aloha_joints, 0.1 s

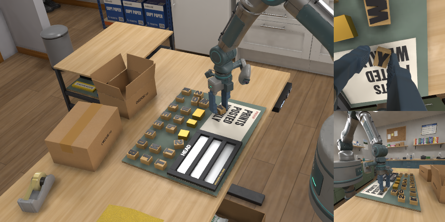R joints 37 53 97 0 29 -169, 488 -346 33, 0 0 -100, -74 -68 0, 40. Torso joints 253. Base. Camera 362 856 982, 23 -75 -62, -97 -21 -10
[0.646, 0.932, 1.689, -0.006, 0.515, -2.956, 0.44, 0.253, 0.000, 0.000, 0.000]

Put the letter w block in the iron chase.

[0.645, 0.886, 1.699, -0.006, 0.551, -2.929, 0.44, 0.253, 0.000, 0.000, 0.000]
